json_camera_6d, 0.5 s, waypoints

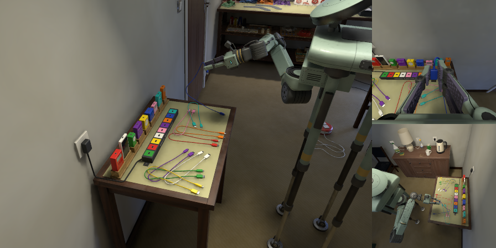R 108 -278 1340, -88 21 43, 25 -56 79, 16. Base. Camera 872, 0 -81 -58
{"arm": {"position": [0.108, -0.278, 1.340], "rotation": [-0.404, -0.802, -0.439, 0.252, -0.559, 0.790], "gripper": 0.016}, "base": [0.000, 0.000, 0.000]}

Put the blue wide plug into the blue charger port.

{"arm": {"position": [0.006, -0.184, 1.390], "rotation": [-0.213, -0.830, -0.516, 0.258, -0.557, 0.790], "gripper": 0.000}, "base": [0.000, 0.000, 0.000]}
